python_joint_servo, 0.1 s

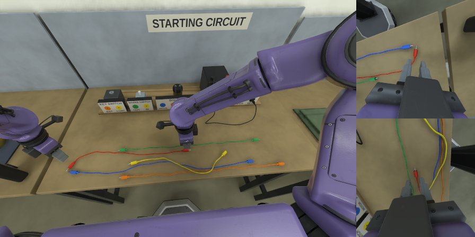R joints 143 6 40 119 -31 -55 173, 378 -64 974, 0 -10 -100, -100 0 0, 24. L joints 159 16 -28 119 -2 -44 142, 364 449 973, -8 4 -100, 49 87 0, 24. Torso joints 779. Base. Head -5 53. Camera 121 -4 1487, 60 -6 -79, -9 -100 0
right.servo_j([2.496, 0.105, 0.706, 2.077, -0.535, -0.968, 3.012])
right.gripper.move(0.024)
left.servo_j([2.767, 0.281, -0.484, 2.085, -0.033, -0.765, 2.470])
left.gripper.move(0.024)
torso.move(0.779)
base.move(0.000, 0.000, 0.000)
head.move(-0.091, 0.921)

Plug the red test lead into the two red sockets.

right.servo_j([2.490, 0.108, 0.702, 2.071, -0.536, -0.970, 3.005])
left.servo_j([2.759, 0.277, -0.474, 2.078, -0.027, -0.771, 2.478])
base.move(-0.003, 0.000, 0.019)
head.move(-0.091, 0.920)
